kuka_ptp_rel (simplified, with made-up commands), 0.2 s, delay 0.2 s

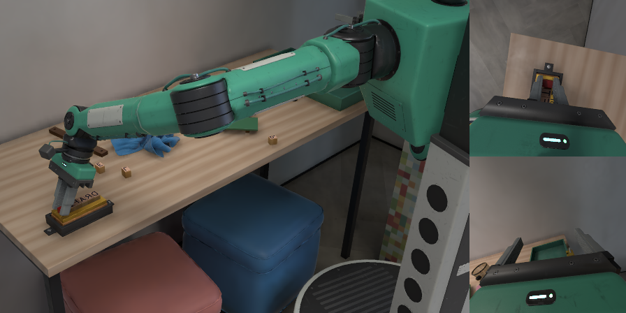R joints 12 -9 8 126 25 -57 162, 635 -204 995, 96 27 -7, 26 -96 -14, 110. L joints 85 106 -110 86 -113 65 97, 263 863 797, -12 39 -92, 96 29 0, 21. Torso joints 584. Base. Camera -899 1063 1648, 74 -41 -53, -47 -88 4

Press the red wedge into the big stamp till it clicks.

L: PTP_REL {A1 0.00, A2 0.02, A3 0.06, A4 0.03, A5 0.00, A6 0.05, A7 -0.01}
L: GRIP(0.0)
